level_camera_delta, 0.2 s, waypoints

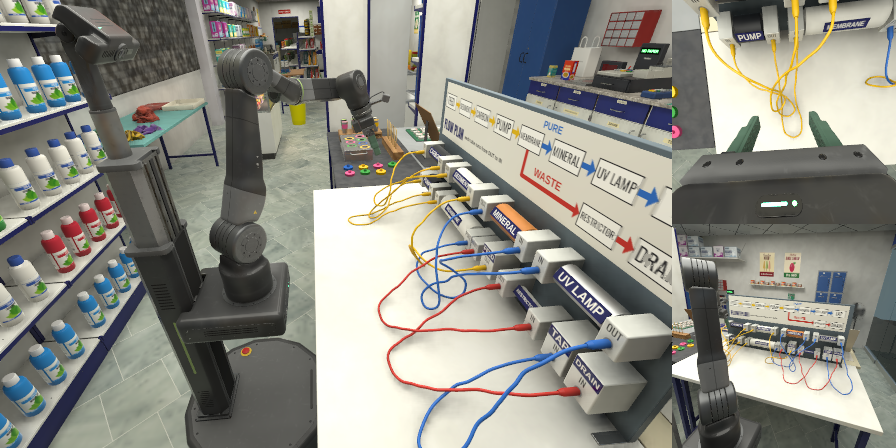R 121 354 1117, 35 94 4, 7 2 -100, 70. Base. Camera 635, -2 51 86, 100 5 0

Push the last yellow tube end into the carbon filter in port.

R492499494499500500540 B500500500
